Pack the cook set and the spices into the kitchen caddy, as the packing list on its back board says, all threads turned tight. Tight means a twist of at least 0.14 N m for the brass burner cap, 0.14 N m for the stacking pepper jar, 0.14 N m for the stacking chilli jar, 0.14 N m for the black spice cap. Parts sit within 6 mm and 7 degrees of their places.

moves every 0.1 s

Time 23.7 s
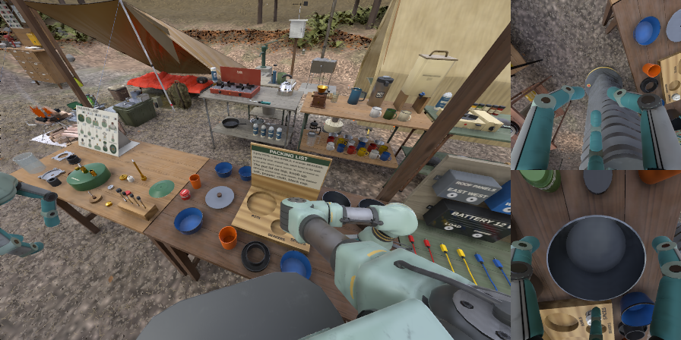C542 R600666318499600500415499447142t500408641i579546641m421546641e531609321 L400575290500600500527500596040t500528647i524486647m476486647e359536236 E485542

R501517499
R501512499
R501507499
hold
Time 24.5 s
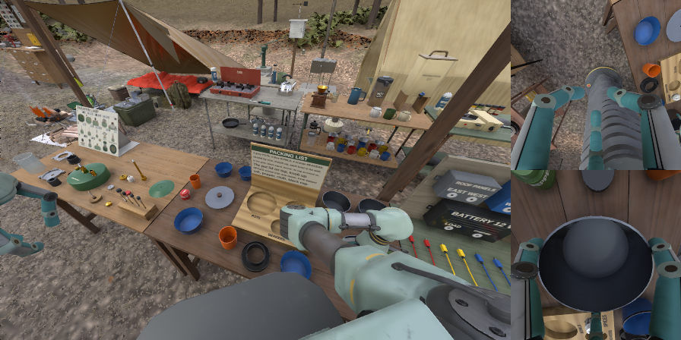C542 R600672317499600500415499447142t500414644i576544644m425544644e531613318 L400575290500600500527500596040t500528647i524486647m476486647e359536236 E485542

Rt500507502i499499501m509494503
Rt500499500i496497503m503498502
Rt500503501i489493505m509495504
Rt500508503i482489507m513492506
Ri484491506
Rt500509503i486492505m513493505
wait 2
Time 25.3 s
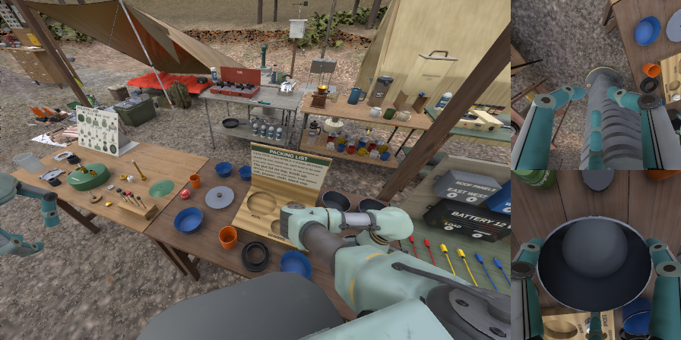C542 R600671317499600500415499447142t500415644i572541645m427541645e531613318 L400575290500600500527500596040t500528647i524486647m476486647e359536236 E485542

Re498493505
Re499480515
Re501468524
Re504461528
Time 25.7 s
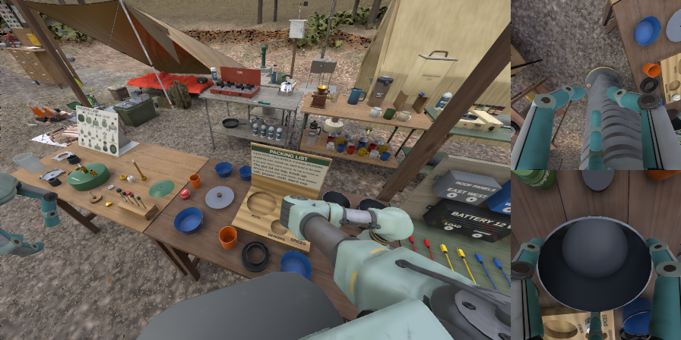C542 R600672317499600500415499447142t500415644i572541645m427541645e532608322 L400576290500600500527500596040t500528647i524486647m476486647e359536236 E485542

Re507457528
Re511456526
Rt500510504i488492505m512493505e514455524
Re517455522
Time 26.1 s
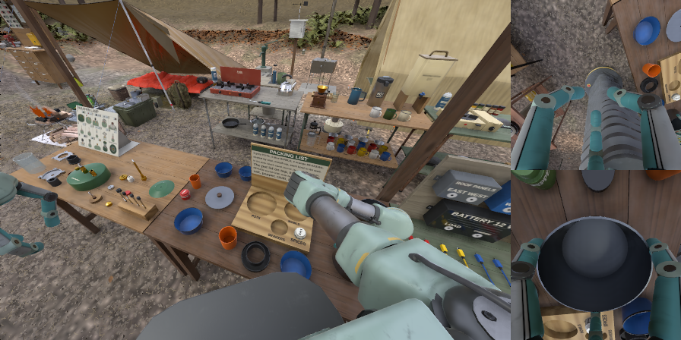C542 R600672317499600500415499447142t500415644i573541645m427541645e536593331 L400576290500600500527500596040t500528647i524486647m476486647e359536236 E485542

R500497500e517460518
R500492499e511468513
R498483501
R494473505
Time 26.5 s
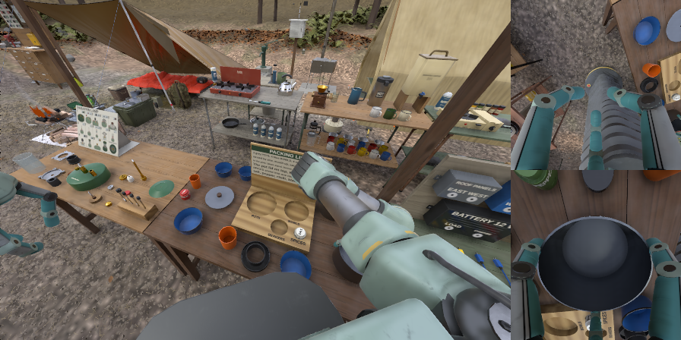C542 R599668318499600500415499447142t500415645i573541645m427541645e540581336 L400575290500600500527500596040t500528647i524486647m476486647e359535236 E485542

R485465512500501500500
R473464520500502500500
R462467529500503500500
R454472535500503500500e447468490
